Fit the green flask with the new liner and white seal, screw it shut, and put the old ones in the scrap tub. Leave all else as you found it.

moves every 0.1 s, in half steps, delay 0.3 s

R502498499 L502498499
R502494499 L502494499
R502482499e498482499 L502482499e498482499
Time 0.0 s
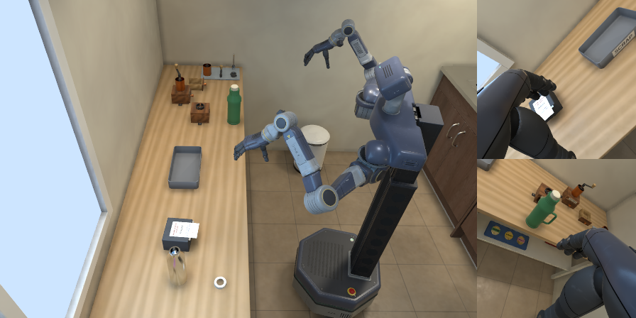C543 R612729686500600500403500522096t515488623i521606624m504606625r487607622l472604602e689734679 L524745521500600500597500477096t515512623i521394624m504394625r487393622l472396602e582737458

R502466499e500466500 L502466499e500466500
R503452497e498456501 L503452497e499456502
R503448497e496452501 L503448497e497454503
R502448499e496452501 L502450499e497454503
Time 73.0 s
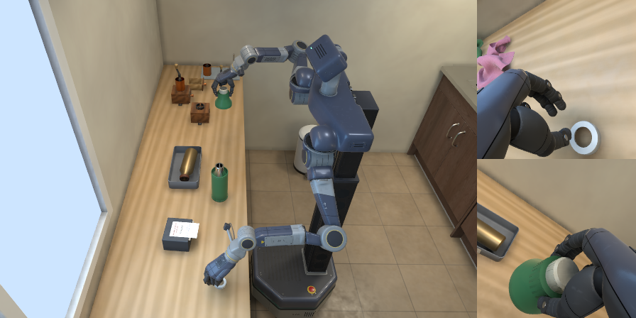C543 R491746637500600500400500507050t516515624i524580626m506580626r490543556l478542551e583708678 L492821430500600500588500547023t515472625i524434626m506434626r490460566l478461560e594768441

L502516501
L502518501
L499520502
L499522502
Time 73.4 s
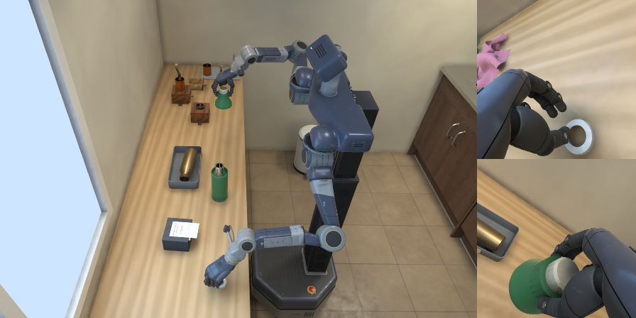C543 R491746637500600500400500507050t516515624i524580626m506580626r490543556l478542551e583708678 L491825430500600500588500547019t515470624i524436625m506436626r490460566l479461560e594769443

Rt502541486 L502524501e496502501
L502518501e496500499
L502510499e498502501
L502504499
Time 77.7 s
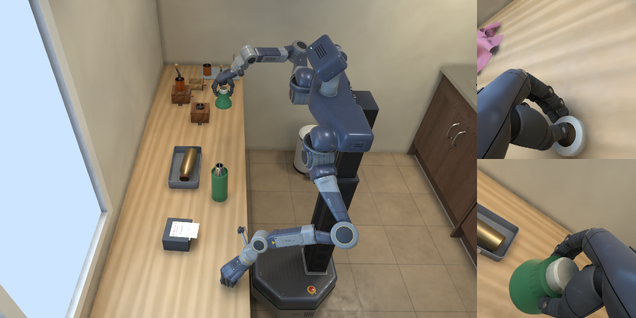C543 R491746637500600500400500507050t515515624i524580626m506580626r490543556l478542551e583708678 L505832435500600500589500546004t515464625i524444626m507445625r490460564l479461558e602755434

L499444516500502500500
L493434546500510500500
L486434577500520500500e480470482
L482438593500526500500e468472481
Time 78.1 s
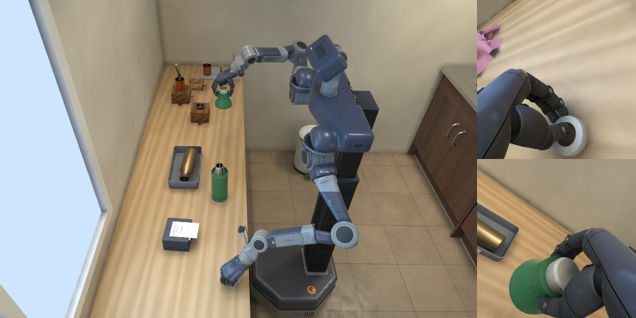C543 R491746637500600500400500507050t515515624i524580626m506580626r490543556l478542551e583708678 L505830436500600500590500544004t515464625i524444626m506445625r490460562l479460556e602753433

L482440599502526501500e459478484
L482440599502526501500
L483440597500528500500
L483440597500530500500
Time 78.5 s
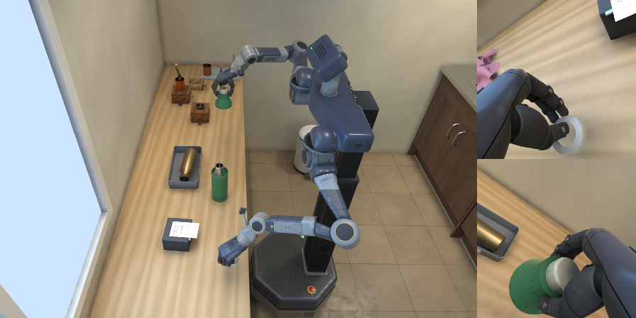C543 R492746637500600500400500507050t515515624i524580626m506580626r490543556l478542551e583708678 L502816450500600499595500532004t515464625i524444626m506445625r490459561l478460555e599747430

L483440597500530500500e424474491
L483442597500530500500e416472495
L480442598502530501500e410472502
L482440599502532501500
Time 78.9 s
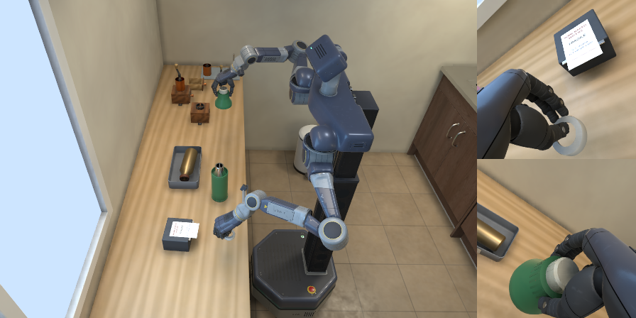C543 R491746637500600500400500507050t515515624i524580626m506580626r490543556l478542551e583708678 L498802472500600500599500511004t515464625i524444626m506445625r490459561l478460555e587743427

L483440597500532500500
L483440597500532500500
L483440597502530501500e408464530
L482446599502530501500e407462542
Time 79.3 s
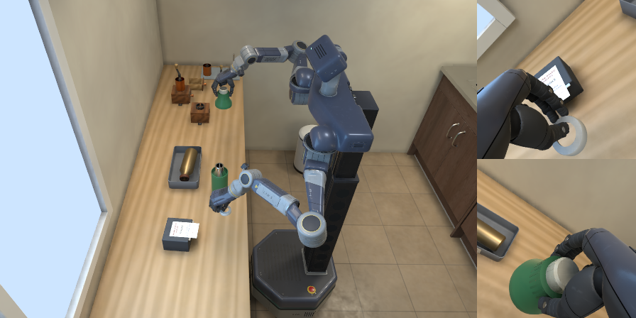C543 R491746637500600500400500507050t515515624i524580626m506580626r490543556l478542551e583708678 L493789494500600500599500487004t515464625i524444626m506445625r490459561l478460555e567736427

L481454603500532500500e409474549
L480474607500532500500e413488558
L481492609502530501500e418494568
L483498603502528501500e428496571
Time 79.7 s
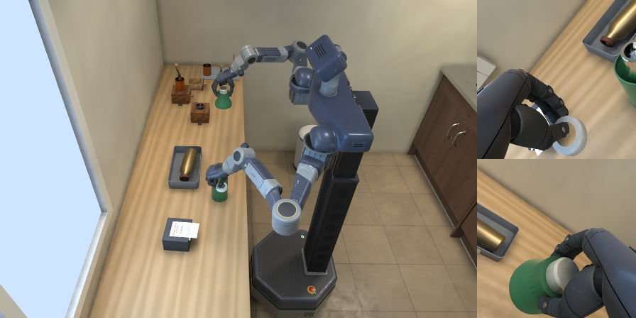C543 R491746637500600500400500507050t515515624i524580626m506580626r490543556l478542551e583708678 L489777516500600500593500464004t515464625i524444626m506445625r490459561l478460555e546729434

L485500589502526501500
L492500552501516502500
hold
L503498497
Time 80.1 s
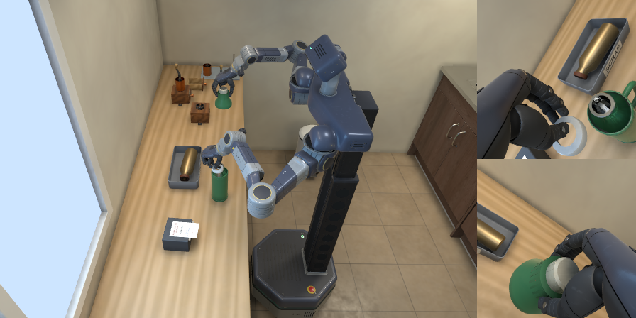C543 R491746638500600500400500507050t515515624i524580626m506580626r490543556l478542551e584708678 L484773540500600500582500443004t515464625i524444626m506445625r490459561l478460555e528726449

hold
Lt499495498m500502499
L504502499503500503500
L508502500508500509500
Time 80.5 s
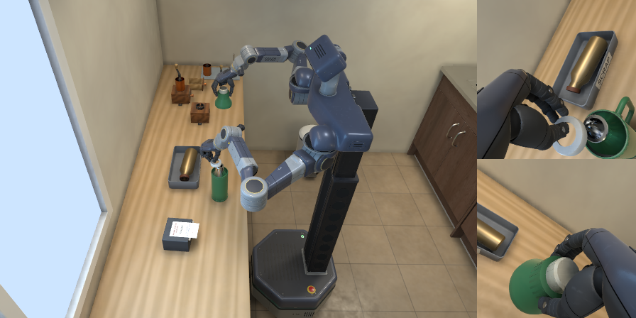C543 R491746638500600500400500507050t515515624i524580626m506580626r490543556l478542551e584708678 L482773547500600500578500438004t515464625i524444626m506445625r490459561l478460555e524727454

L516504501514500516500
L523506500519500522500
L527506501523500527500
L526506503523500527500
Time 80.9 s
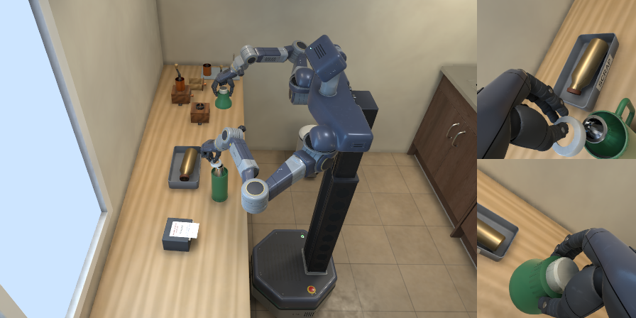C543 R491746638500600500400500507050t515515624i524580626m506580626r490543556l478542551e584708678 L483774547496600503578505438004t514464624i524444626m506444626r490459561l478460555e525729452

L524508505520500524500
L518512503517500519500
L510516501511500512500
L504516501
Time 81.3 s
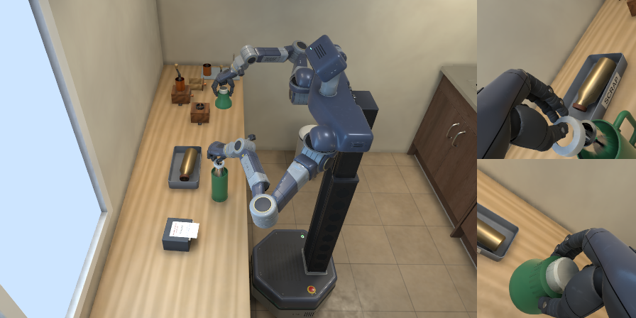C543 R492746638500600500400500507050t515515624i524580626m506580626r490543556l478542551e584708678 L487775548478596519575529440004t514464624i524444626m506444626r490459561l478460555e534742446

L499514502
L497508503t501495499
L492502506
L492500506499500498500e481484509
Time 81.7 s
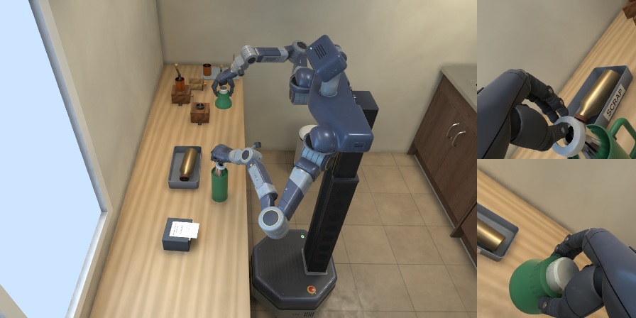C543 R491746638500600500400500507050t515515624i524580626m506580626r490543556l478542551e584708678 L489778550469591527572541444004t514464624i524444626m506444626r490459561l478460555e542753445

L492502506491500489500
L493506504484500483500
L494508507481500478500
L494508507482500476500
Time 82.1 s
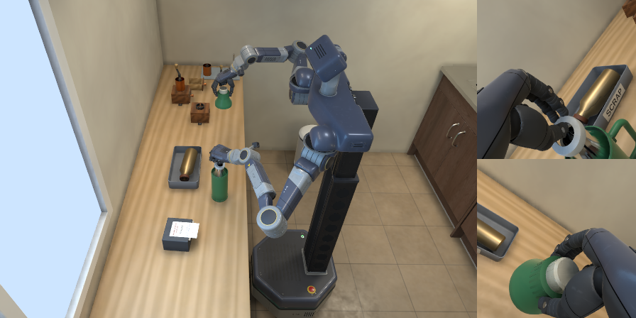C543 R491746638500600500400500507050t515515624i524580626m506580626r490543556l478542551e583708678 L487779551470592526572540443004t515464624i524444626m506444626r490459561l478460555e540752446

L495506505483500479500
L498506501485500481500
L502506499489500488500
L505504497495500495500
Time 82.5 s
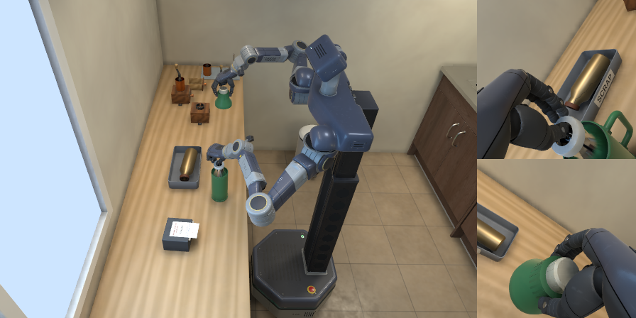C543 R491746638500600500400500507050t515515624i524580626m506580626r490543556l478542551e584708678 L486782552485598514577520439004t515463624i524444626m506444626r490459561l478460555e529741451

hold
hold
hold
hold
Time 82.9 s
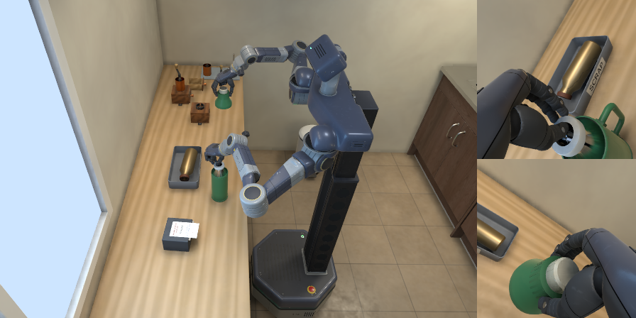C543 R491746638500600500400500507050t515515624i524580626m506580626r490543556l478542551e584708678 L486783552495600506578507438004t515463624i524444626m506444626r490459561l478460555e524736455

L501500496
L502500494
hold
hold
hold
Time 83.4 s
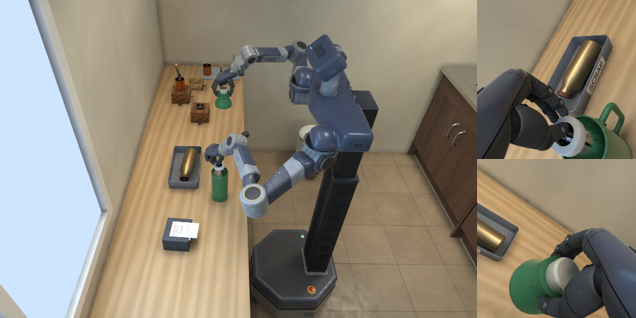C543 R491746638500600500400500507050t515515624i524580626m506580626r490543556l478542551e584708678 L486783552495600506578507438004t515463624i524444626m506444626r490459561l478460555e525736455

R502500486501492498500 Lt501498500i500501500m500501500
R502502470501480496500 L502500499500498500500t500499500i500501500m500501500
R501506446502462494500 L502500499500496500500t500501500i500499500m500498500
R499510425502448492500e446512499 Lt500503500i500497500m500497500
R498512412503440490500e434512498 L501498498500496500500t500504500i500495500m500495500
